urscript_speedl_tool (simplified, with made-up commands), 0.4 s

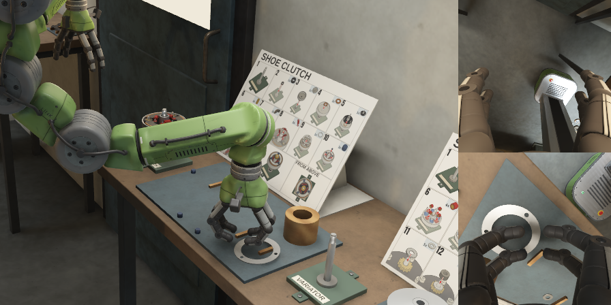R 62 731 1124, -1 100 0, -97 -1 22, 22, tips 19 -20 130, 18 19 130, -18 19 131, -18 -19 130. L -402 594 1814, 0 100 0, 82 0 -58, 126, tips 18 74 147, 18 -74 147, -18 -74 147, -18 74 147. Base. Camera 762, 2 43 90, 100 -5 0

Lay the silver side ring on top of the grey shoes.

right: speedl(in_tool([0.002, -0.001, 0.022, 0.02, -0.01, -0.02]), a=5)
right: rq_move(209)
right: set_thumb([0.000, 0.000, 0.000])
right: set_index([0.000, 0.000, 0.000])
right: set_middle([0.000, 0.000, 0.000])
right: set_ring([0.000, 0.000, 0.000])
left: speedl(in_tool([0.000, 0.000, 0.000, 0.00, 0.00, 0.00]), a=5)
left: rq_move(0)
left: set_thumb([0.000, 0.000, 0.000])
left: set_index([0.000, 0.000, 0.000])
left: set_middle([0.000, 0.000, 0.000])
left: set_ring([0.000, 0.000, 0.000])
set_base([0.000, 0.000, 0.000])
